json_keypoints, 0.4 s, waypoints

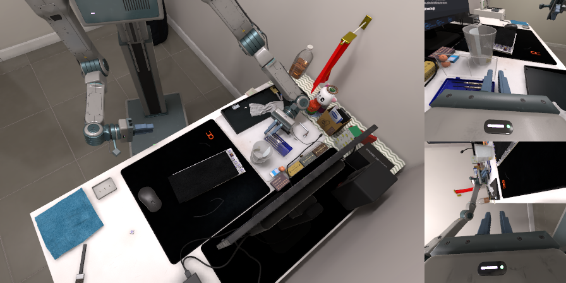R 433 10 884, -10 96 -28, -1 -28 -96, 20. L 518 534 799, 45 -83 -32, -88 -48 0, 12. Camera 952 102 1720, -43 16 -89, 23 97 6
{"right": {"points": [444.4, -105.0, 917.5, 433.1, 15.2, 903.4, 432.9, 4.2, 865.4]}, "left": {"points": [464.3, 633.5, 837.5, 504.2, 526.1, 798.6, 532.5, 541.4, 798.7]}}

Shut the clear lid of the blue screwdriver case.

{"right": {"points": [444.0, -105.1, 917.5, 432.7, 15.1, 903.6, 432.6, 4.2, 865.5]}, "left": {"points": [474.9, 623.0, 911.9, 504.0, 534.8, 834.2, 532.3, 550.0, 834.1]}}
